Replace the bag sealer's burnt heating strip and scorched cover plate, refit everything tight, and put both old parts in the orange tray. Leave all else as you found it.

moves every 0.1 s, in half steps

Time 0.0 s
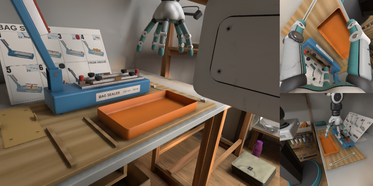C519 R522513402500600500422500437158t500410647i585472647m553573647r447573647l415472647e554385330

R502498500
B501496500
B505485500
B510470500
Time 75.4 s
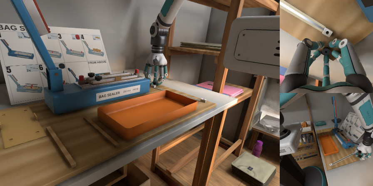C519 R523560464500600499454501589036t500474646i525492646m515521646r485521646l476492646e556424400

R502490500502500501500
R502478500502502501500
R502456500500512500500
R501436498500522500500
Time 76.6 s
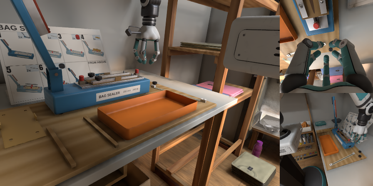C519 R507530445500600501544499590036t500474646i525492646m515521646r485521646l476492646e555403382

R427494411500568500500
R427494411498568500500
R429492410498568500500
R429492412500566500500
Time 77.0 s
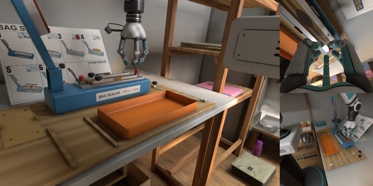C519 R491529425501600500582499557036t500474646i525492646m515521646r485521646l476492646e549401373

R429494412500566502500
R429494412500568502500
R429492412499568502500
R430494414498566500500
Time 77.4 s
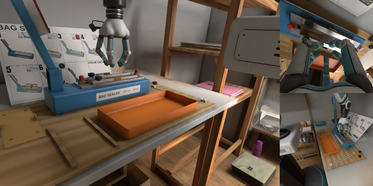C519 R476528406500600500599500512036t500474646i525492646m515521646r485521646l476492646e543400364

R441498426498558500500
R452500440500546502500
R470500460500530502500
R484502477500518500500
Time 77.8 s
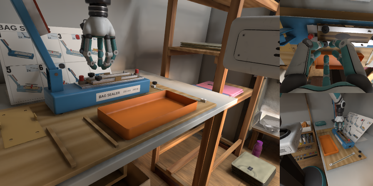C519 R466528395501600500598500482036t500474646i525492646m515521646r485521646l476492646e538401359

R496500491
R500498498
hold
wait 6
R504498501
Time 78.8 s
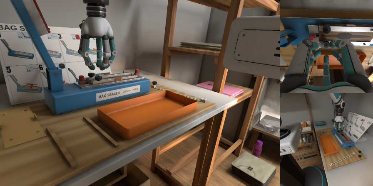C519 R466528394501600500598499480036t500474646i525492646m515521646r485521646l476492646e537402359

hold
hold
hold
R504506499499502502500
R504518499
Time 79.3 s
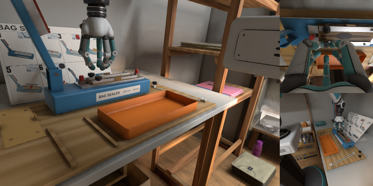C519 R466529394500600500598500480036t500474646i525492646m515521646r485521646l476492646e537402359

R504534501
R504540501t500502500i499501500m499499500r501499500l501501500
R504534501t500505500i495502500m497496500r503496500l505502500
R502522500t500506500i492503500m495494500r505494500
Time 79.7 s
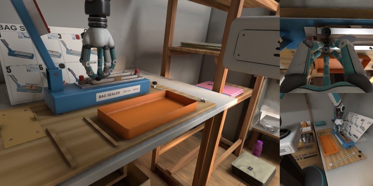C519 R466537395500600499598500479033t500476647i524492647m515520646r485520646l477492647e534405361

R502510500i495502500m497496500r503496500l505502500
R502502500500492500500t500505500i495502500m497496500r503496500l505502500
R504498499500456500500t500504500i496501500m498497500r502496500l505502500
R504498499500418500500t500504498i494502497m496495497r504495497l506502497
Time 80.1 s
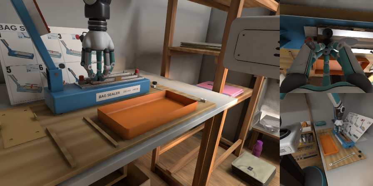C519 R466538395500600499600500493022t500481647i518495647m511515647r489516647l482494647e533406361

R504498499500398500500t500507496i489503494m494491494r507491494l510504494
R504498499500392502500t500511493i484505490m491487491r510487490l515506490
R504496499500392502500t500513492i483506489m490486490r510486489l517506489
R504496499500394500500
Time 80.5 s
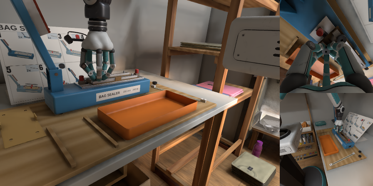C519 R466538395500600500577500564018t500482646i516494646m510513645r491514645l483494646e533406361

R504496499500394500500r509486490
R504496499500392500500
R506494501500392500500
R506494501500392500500
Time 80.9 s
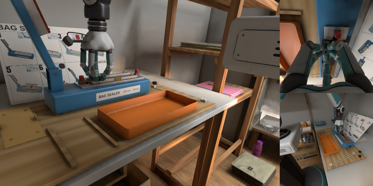C519 R466538395500600500508500600018t500482646i516494646m510513645r491514645l483495646e533406361

R506496501500394498500
R506496501500394498500r508485491l516505490
R506496501500392500500
R506494501500392500500
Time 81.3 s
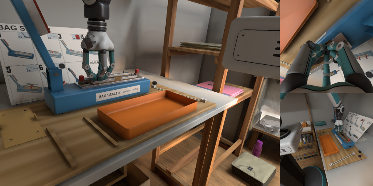C519 R466538394500600500435500576018t500482645i516495646m510513645r491514645l483495645e533406361

R506494501500394500500
R504496501500394500500
R505496503500394500500
R505494503500392498500
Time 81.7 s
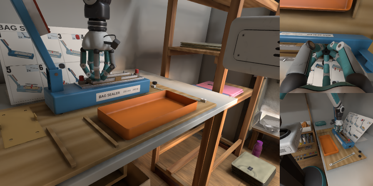C519 R466538394500600500400500508018t500482645i516495646m509514646r490515646l483495645e533406361

R505494503500392498500m491486490r508484490
R505496503500394500500
R505494503500394502500
R505494503500392500500
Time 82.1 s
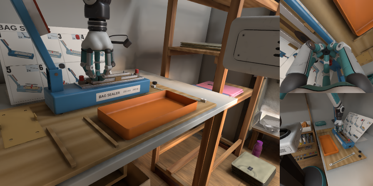C519 R466538394500600500424500435019t500482645i516495645m509514645r490515646l483495646e533406361

R505496503500392500500
R502494501500394500500
R502494501500394502500
R502496501500392502500
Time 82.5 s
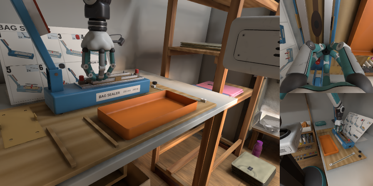C519 R466538394500600500493500400018t500482645i515495645m509514645r490514646l483494646e533406361

R502494501502392501500t500510495i486505492m493487492r508485491l515505491
R502494501502394500500t500505498i494502497m497494497r504493497l507502497
R502494501500394500500t500499500i501500500m500500501r501500500l501500500
R502496501500420500500m500501500r500501500l499500500
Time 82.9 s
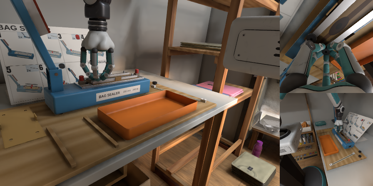C519 R466538395500600500566500425020t500481646i516495646m509514646r489515646l482494646e533406361

R502496501500464500500m500501499
R502498500500518500500t500500499i500500499m501500499r500500499l500500499
R504498499500570500500t500498499i502499499m502501499r499501499l499500499
R504498499500598502500t500495500i506498500m504504500r497504499l495498499
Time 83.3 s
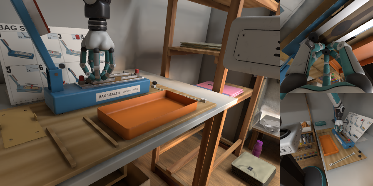C519 R466538395500600500560500420023t500480645i517494645m510516645r489517646l481494646e533406361

R502498500500606502500t500494501i508497501m504505501r495505500l494498500
R502498500500608500500t500496501i506498501m504504501
R504498499500608498500t500498501i503499501r498502501
R504498499500606500500l499500501
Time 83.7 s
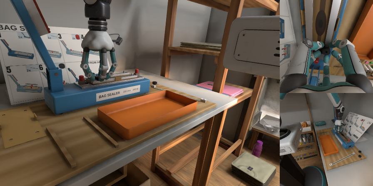C519 R466538395500600500486500401035t500475646i524492646m514520646r484521646l475492646e533406361

R502498500500606500500
R502498500500606500500
R502498500500606500500
R504498499500608500500m500501500
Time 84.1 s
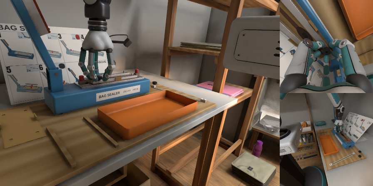C519 R466538395500600500420500440035t500474647i525492646m515520646r484521647l475492647e533406361

R504498499500608500500
R502498501500606500500
R502496501500606500500
R502498500500606500500
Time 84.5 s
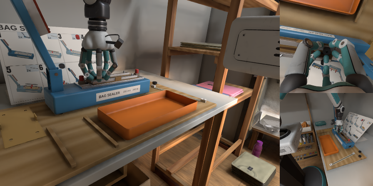C519 R466538395500600500401500514036t500474647i525492646m515521646r485521647l475492647e533406361

R502498500500606500500
R502498500500608500500
R504498499500608500500
R504498499500606500500
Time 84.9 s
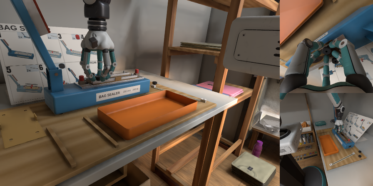C519 R466538395501600500441501580036t500474647i525492646m515521646r484521647l475492647e533406361

R504498499500606500500
R502498501500606500500
R502498501502606500500
R502498500502608500500
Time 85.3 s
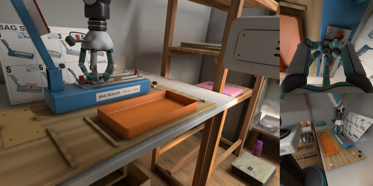C519 R466538395501600500515500599036t500474647i525492646m515521646r484521647l475492647e533407361

R503498497500608502500
R504498499500606502500
R504496501500606500500t500503500i497501500m499498500r502498500l503501500
R502496500500606500500t500505500i494502500m497495500r504495500l507502500
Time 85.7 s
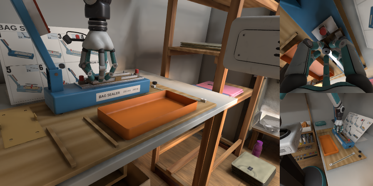C519 R466538395500600500581500559035t500475647i524492646m515521646r485521647l475492647e533406361

R502498500500590500500t500505500i496501500m495492500r503496500l505501500
R502498500500550500500t500505500i495501500m498496500r503496500l506502500
Rt500505500i495501500m497496500r503496500l506502500
Rt500503500i495502500r503496500
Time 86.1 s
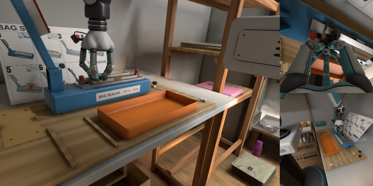C519 R466538395500600499598500521023t500480647i519494647m511515647r488516647l481494647e533406361

Rt500503498i496502498m497496498r503496498l506502497
R504498501500484500500t500507495i491503494m493490494r506492494l511503493
R504498501500444500500t500508495i490503493m492489493r506491493l512504492
R504498499500408502500m493490493r506493494
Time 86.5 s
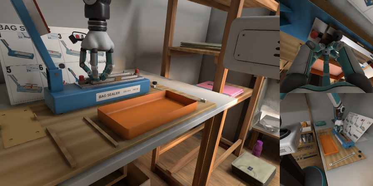C519 R466538395500600499592500538019t500481646i516495646m510514646r490513646l483493647e533406361

R504496499500394502500t500509495i490503494m493490493r506493494l512506492
R504496499500392500500t500510495i489503493m492489492r507492494l513506492
R504496499500392500500i488503493m492488492r507491494
R504496499500392500500l513506492
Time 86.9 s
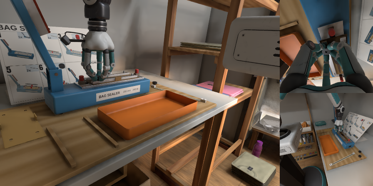C519 R466538395500600500538500593019t500482646i517495645m510514646r490514645l483494646e533406361

R504496501500392500500
R504496501500390500500
R504496499500392500500
R504496499500392500500r506492495
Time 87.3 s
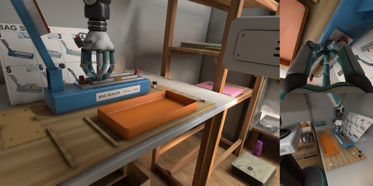C519 R466538395500600500460500592019t500482646i517495645m511514646r491514645l483494646e533406361

R504496501500392500500
R504496501500392500500
R504496501500392500500
R504496501500392500500
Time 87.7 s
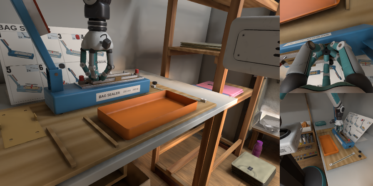C519 R466538395500600500407500536019t500482646i517495645m511514646r491514645l483494646e533406361

R504496501500392500500
R504496501500392500500
R504496501500392500500i488501494m490488492
R504496501502392500500
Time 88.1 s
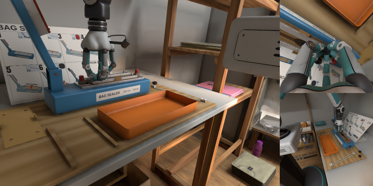C519 R466538394500600500409500458019t500483646i517495645m511514646r490514645l483494646e533406361

R504496501502392500500
R504496501500392500500
R504496501500392500500
R504496501500392500500m491487491r506490494
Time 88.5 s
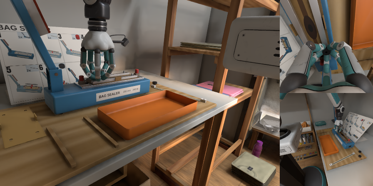C519 R466538394500600500466500406019t500483645i516495645m510515646r490514646l483495646e533406361

R504496501500392500500t500505497i493501496m494491494r504493496l508504495
R504496501500392500500t500501499i498500499m499498499r501499499l502501499
R504496501500402500500t500499500i501500500m500501500r500501500l500501500
R502496501500440500500m501501500l500500499
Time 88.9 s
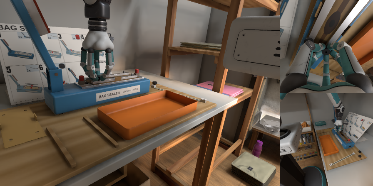C519 R466538395500600500542500409021t500481646i517495645m510515646r489515646l481494646e533406361

R502496501500490502500t500499500i501499500r500501500l500500499
R504496499500546502500i501499500m501500500
R504496499500588500500t500496500i504498500m503503500r499503500l497499500
R502498500500604500500t500495500i505498500m504505500r497505499l494498500
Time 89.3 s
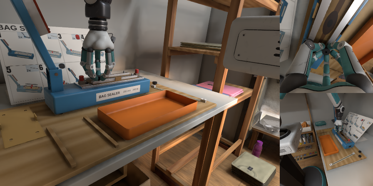C519 R466538395500600500518500402025t500480646i518494645m512516646r488517646l480494646e533406361

R502500500500608500500t500495500i505498501r496505500
R502498500500608500500i504499501
R504498499500608500500t500498501r498501501l499500501
R504498499500608500500
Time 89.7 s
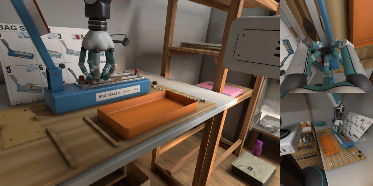C519 R466538395500600500443500418036t500475646i523492646m515521646r485521646l475492646e533406361

R502498500500608500500
R502498500500608500500
R502498500500608500500
R504498499500608500500
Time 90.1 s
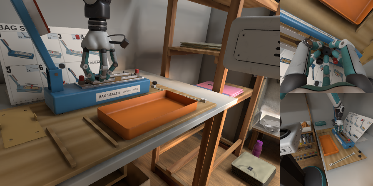C519 R466538395500600500401500484036t500474647i524492646m515521646r484521647l476492647e533406361

R502498501500608500500
R502498501500608500500
R502498500500608500500
R504496499500608500500
